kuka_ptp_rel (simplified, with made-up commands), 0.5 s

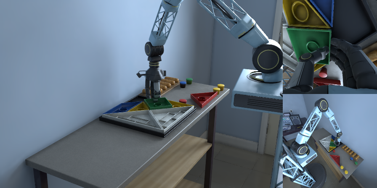R joints -7 43 -23 113 35 35 14, 634 -102 53, -5 7 -100, 57 -82 -9, 0, tips 0 -12 176, 30 9 178, 0 9 178, -30 9 177. Torso joints 596. Camera -6 1749 805, 34 -87 -35, -93 -36 0

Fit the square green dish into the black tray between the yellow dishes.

PTP_REL {A1 0.63, A2 1.10, A3 0.80, A4 -0.23, A5 0.59, A6 -0.95, A7 -0.53}
SET_thumb({thumb_x 0.0, thumb_y -18.9, thumb_z 11.0})
SET_index({index_x 0.0, index_y 9.7, index_z 4.9})
SET_middle({middle_x 0.0, middle_y 10.0, middle_z 5.4})
SET_ring({ring_x 0.0, ring_y 9.6, ring_z 4.8})
